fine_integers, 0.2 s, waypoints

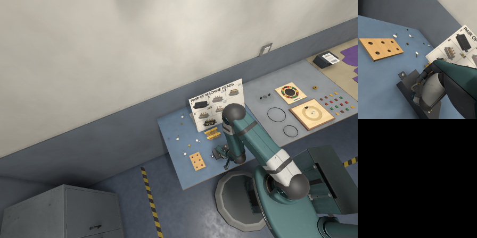R 231 -277 43, 0 0 -100, 48 -88 0, 0, tips 18 35 106, 19 56 108, 7 44 63. Base. Camera 409 46 1205, 6 -50 -87, -98 12 -13
23119,-27709,4254,30418,7825,42,0,1754,3516,10556,1865,5556,10753,680,4413,6348,0,0,0

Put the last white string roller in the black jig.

23110,-27692,4261,30420,7833,52,14,1874,3950,10360,1991,5081,10533,677,4415,6338,1,0,1
